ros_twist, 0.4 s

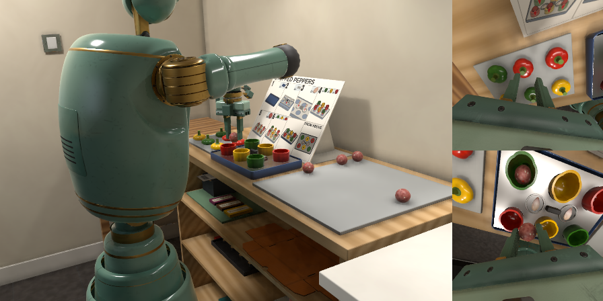R 422 57 898, -1 -1 -100, 40 -92 0, 34. L 560 293 890, -1 1 -100, -62 -78 0, 31. Base. Camera -380 -1092 1244, 53 80 -27, 82 -57 -6

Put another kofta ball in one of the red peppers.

right_twist: {linear: {x: -0.007, y: 0.084, z: -0.025}, angular: {x: 0.00, y: 0.00, z: 0.00}}
right_gripper: {position: 0.032}
left_twist: {linear: {x: 0.000, y: 0.000, z: 0.000}, angular: {x: 0.00, y: 0.00, z: 0.00}}
left_gripper: {position: 0.031}
cmd_vel: {linear: {x: 0.000, y: 0.000}, angular: {z: 0.000}}
